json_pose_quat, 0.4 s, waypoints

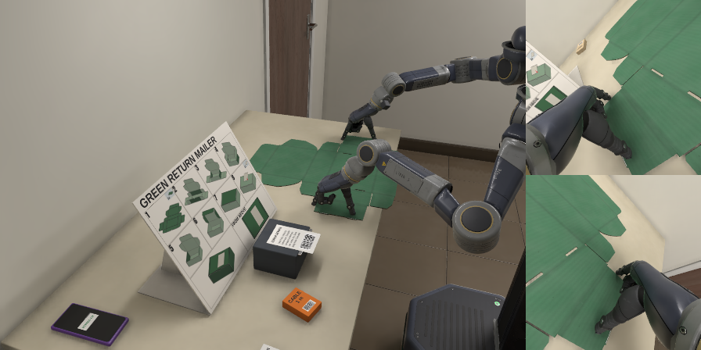R 544 -238 13, -6 -1 -100, 99 15 -6, 73, tips 15 -12 123, 16 107 123, 6 43 75, -10 40 66, -21 39 60. L 532 241 13, -5 1 -100, -99 13 5, 72, tips 15 12 123, 16 -107 123, 6 -43 75, -10 -40 67, -21 -39 60. Base. Camera 337 1264 742, 32 -79 -51, -93 -36 -2
{"right": {"position": [0.544, -0.238, 0.013], "rotation": [0.019, -0.651, -0.759, 0.022], "gripper": 0.073, "thumb": [0.015, -0.012, 0.123], "index": [0.016, 0.107, 0.123], "middle": [0.006, 0.043, 0.075], "ring": [-0.010, 0.040, 0.066], "little": [-0.021, 0.039, 0.060]}, "left": {"position": [0.532, 0.241, 0.013], "rotation": [0.017, 0.659, -0.752, -0.020], "gripper": 0.072, "thumb": [0.015, 0.012, 0.123], "index": [0.016, -0.107, 0.123], "middle": [0.006, -0.043, 0.075], "ring": [-0.010, -0.040, 0.067], "little": [-0.021, -0.039, 0.060]}, "base": [0.000, 0.000, 0.000]}

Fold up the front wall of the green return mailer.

{"right": {"position": [0.527, -0.234, 0.033], "rotation": [0.017, -0.657, -0.754, 0.019], "gripper": 0.068, "thumb": [0.015, -0.007, 0.124], "index": [0.015, 0.104, 0.124], "middle": [0.006, 0.043, 0.074], "ring": [-0.011, 0.040, 0.066], "little": [-0.021, 0.039, 0.059]}, "left": {"position": [0.533, 0.236, 0.028], "rotation": [0.023, 0.662, -0.749, -0.027], "gripper": 0.068, "index": [0.015, -0.098, 0.126], "middle": [0.006, -0.043, 0.074], "ring": [-0.010, -0.040, 0.066]}}
